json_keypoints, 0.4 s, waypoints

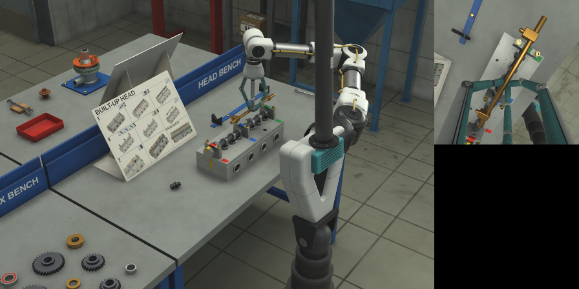R 552 -331 169, -1 0 -100, -100 -9 1, 7, tips 0 -14 199, 5 6 198, -5 6 198. Base. Camera -824 1310 1388, 58 -60 -54, -73 -69 -2
{"arm": {"points": [552.7, -330.6, 289.1, 565.0, -329.4, 169.0, 538.5, -331.7, 169.2], "thumb": [0.0, -13.6, 199.4], "index": [5.3, 6.0, 197.6], "middle": [-4.7, 6.0, 197.9]}, "base": [0.0, 0.0, 0.000]}

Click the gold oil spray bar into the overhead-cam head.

{"arm": {"points": [552.0, -332.9, 281.6, 561.5, -332.7, 161.5, 541.6, -334.6, 161.6], "thumb": [0.0, 1.8, 194.2], "index": [-4.9, -4.5, 192.6], "middle": [5.5, -5.8, 192.7]}, "base": [0.0, -0.2, 0.000]}
